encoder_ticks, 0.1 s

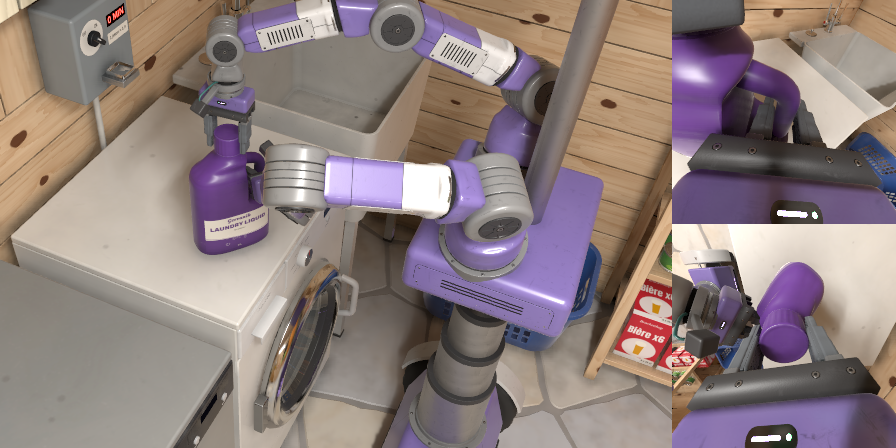R joints -34 68 -17 49 -2 73 111, 555 89 264, 0 0 -100, 99 12 0, 57. L joints 31 62 26 120 146 40 -41, 523 29 155, 71 -59 -39, -64 -77 0, 28. Torso joints 373. Camera -48 1140 1206, 24 -68 -69, -92 -39 7
1656,2826,1852,2605,2026,2874,3308,57,2397,2759,2339,3413,3712,2505,1579,28,373

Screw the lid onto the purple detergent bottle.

1644,2836,1809,2611,2067,2862,3504,48,2395,2759,2339,3412,3713,2504,1580,0,373
